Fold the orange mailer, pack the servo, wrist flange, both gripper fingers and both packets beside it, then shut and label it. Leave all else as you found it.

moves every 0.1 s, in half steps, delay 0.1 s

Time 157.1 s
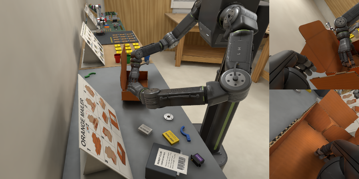C535 R506660502499600500485499401080t512489603i518589604m503590605r489590602l476588586e567605565 L507630435483582554553554435052t513493605i517429605m503428605r490430602l477428592e593583383

L500582504509492501500l500502500e509568550
L502590520t500496500i500502500
L500582531t500488498i499506499m500503499
L500556547t500499500i500501500m500501500
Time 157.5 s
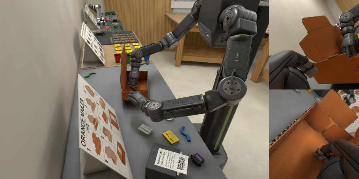C535 R506660502499600500485499401080t512489603i518589604m503589605r489590602l476588586e567605565 L507642434478577560557560444043t513489605i518433605m503433605r490433602l477431592e595595391

L500528558497500501500i500498500m500499500
Rm498501502 L498502557495508509500
L496486549492516516500m500499500
L493480542490524524500
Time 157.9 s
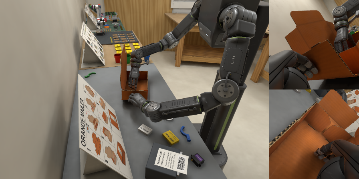C535 R506660502499600499485499401080t512489603i518589604m503590605r489590602l476588586e567605565 L507649444478577559555560442041t513487605i518434605m503433605r490433602l477432592e594600396

L492478540490528529500
L492480540488530530500
Rm499501501 L491482541490530529500e471498513
L491486546490530529500i500499501e466498517
